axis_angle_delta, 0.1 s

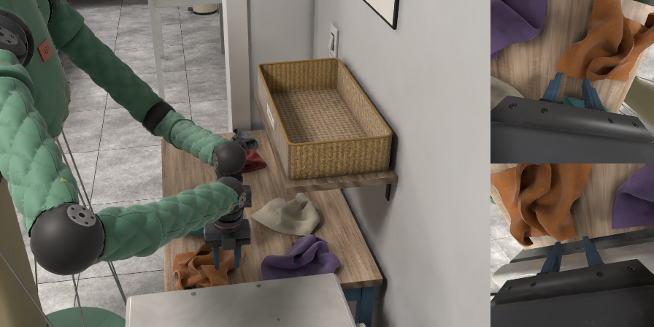R 562 -367 862, -5 1 -100, 100 1 -5, 40. L 587 -227 862, -5 -17 -98, -100 5 4, 39. Base. Camera 495 -1550 1871, 9 85 -52, 99 -12 -3

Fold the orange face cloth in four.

right position: -0.3 0.0 -1.8; rotation: 0.12 -0.77 0.63 0.1
left position: 1.8 -0.8 -1.8; rotation: 0.07 0.07 -1.00 6.1
base: 0.0 0.0 0.0
